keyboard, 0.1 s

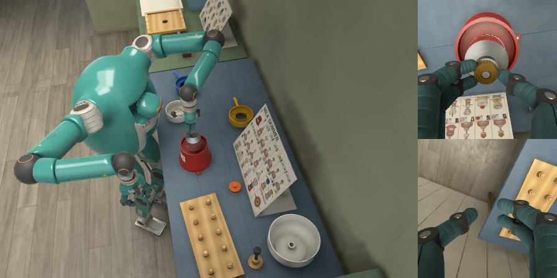R -301 1148 651, 0 100 1, 80 0 60, 24, tips 0 -21 145, 12 20 146, -12 20 146. L -125 1256 1064, 0 100 -1, 0 1 100, 25, tips 0 21 145, 12 -21 146, -12 -20 146. Base. Camera 1470, -3 78 63, 100 4 0

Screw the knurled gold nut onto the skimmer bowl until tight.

L> r6 z14 thumb 0 3 0 index 0 -2 0 middle 0 -4 1
